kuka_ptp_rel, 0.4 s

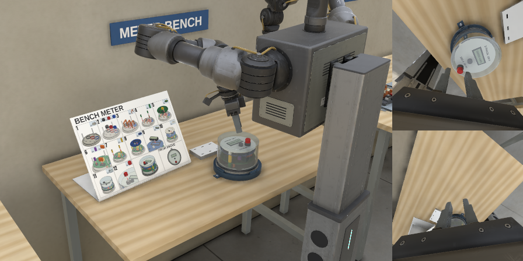R joints 128 50 -123 125 -74 18 36, 430 -342 316, 0 1 -100, -82 -58 0, 26. L joints 96 10 -103 136 -61 -1 74, 279 41 204, -21 -19 -96, 65 -76 1, 34. Torso joints 855. Base. Camera -601 1219 893, 61 -66 -43, -73 -68 1

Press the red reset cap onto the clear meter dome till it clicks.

R: PTP_REL {A1 0.02, A2 0.25, A3 -0.08, A4 -0.02, A5 -0.03, A6 -0.05, A7 -0.26}
L: PTP_REL {A1 6.05, A2 12.32, A3 0.13, A4 3.24, A5 -3.77, A6 6.19, A7 -7.63}
